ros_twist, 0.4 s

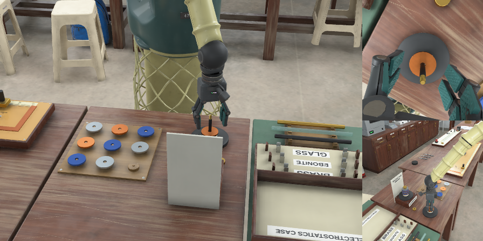R 756 -41 79, 0 0 -100, 0 -100 0, 72. Base. Camera 1991 -374 935, -82 16 -56, 19 98 0

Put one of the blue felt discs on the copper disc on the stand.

twist: {linear: {x: -0.024, y: -0.076, z: 0.108}, angular: {x: 0.00, y: 0.00, z: 0.00}}
gripper: {position: 0.072}
cmd_vel: {linear: {x: 0.000, y: 0.000}, angular: {z: 0.000}}
